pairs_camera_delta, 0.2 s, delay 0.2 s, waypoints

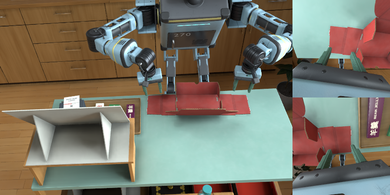R 34 -29 1535, 18 68 71, -98 17 9, 60. L 452 -41 1504, -3 69 73, -99 -12 7, 60. Base. Camera 1184, -6 -69 -72

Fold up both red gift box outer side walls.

R: position x=-14 y=+48 z=+52 rotation rx=-0.3 ry=-1.6 rz=+1.2 | L: position x=+27 y=+50 z=+54 rotation rx=+0.8 ry=+0.5 rz=+0.4 grip=-1 | base forward=+0 left=+1 turn_left=+0.0
